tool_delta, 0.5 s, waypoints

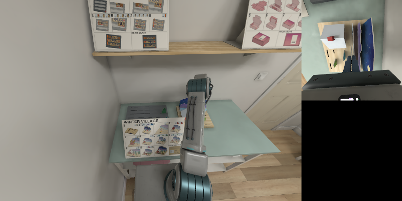R 408 639 661, -1 100 1, 1 -1 100, 2. Base. Head -3 43. Camera 810, 0 68 73, 100 0 0

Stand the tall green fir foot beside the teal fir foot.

R389466529500500502498 B500500500
